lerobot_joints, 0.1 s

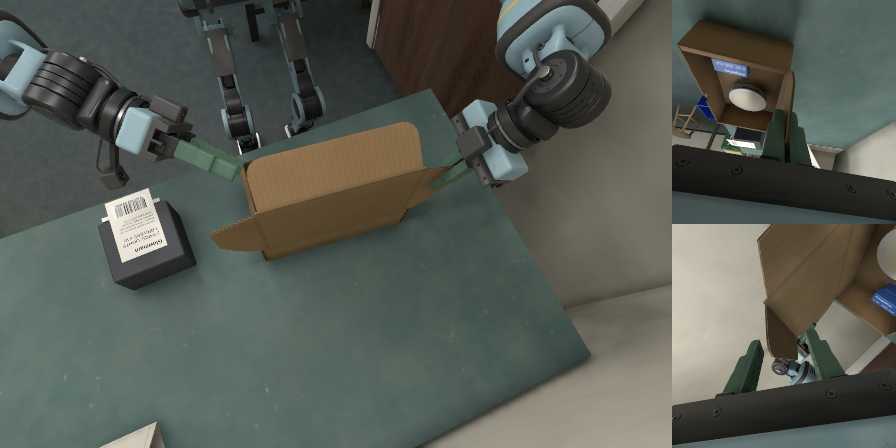R joints 146 55 -106 108 -71 15 -66, 617 -130 261, 58 76 -28, -54 11 -83, 50. L joints 134 24 -89 45 -57 87 -66, 682 162 181, 0 -54 -84, 100 0 0, 2. Torso joints 310. Base. Camera 883 -95 738, -30 14 -94, 31 95 5
{"right_j1.pos": 146.2, "right_j2.pos": 55.3, "right_j3.pos": -106.2, "right_j4.pos": 108.3, "right_j5.pos": -70.8, "right_j6.pos": 14.9, "right_j7.pos": -66.3, "right_grip.pos": 45, "left_j1.pos": 133.5, "left_j2.pos": 23.8, "left_j3.pos": -89.0, "left_j4.pos": 45.4, "left_j5.pos": -57.1, "left_j6.pos": 87.4, "left_j7.pos": -66.3, "left_grip.pos": 2, "t1.pos": 310.2, "forward.pos": 0.0, "left.pos": 0.0, "turn_left.pos": 0.0}

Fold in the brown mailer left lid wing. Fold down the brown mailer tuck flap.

{"right_j1.pos": 152.6, "right_j2.pos": 53.4, "right_j3.pos": -109.0, "right_j4.pos": 105.0, "right_j5.pos": -66.8, "right_j6.pos": 25.2, "right_j7.pos": -52.3, "right_grip.pos": 45, "left_j1.pos": 133.4, "left_j2.pos": 23.7, "left_j3.pos": -89.0, "left_j4.pos": 45.1, "left_j5.pos": -56.9, "left_j6.pos": 87.6, "left_j7.pos": -66.4, "left_grip.pos": 0, "t1.pos": 310.1, "forward.pos": -0.1, "left.pos": 0.0, "turn_left.pos": 0.0}
